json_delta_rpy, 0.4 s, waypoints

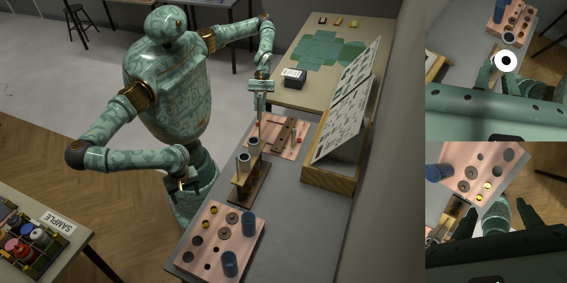R 373 -392 356, -1 0 -100, -55 -83 1, 72. L 398 114 391, 25 -66 -71, -93 -36 0, 20. Base. Camera 866 -772 1234, -46 53 -72, 82 56 -11

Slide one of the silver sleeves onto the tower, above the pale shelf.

{"left": {"position": {"x": -0.3, "y": 0.3, "z": -85.3}, "grip": 0.09}}
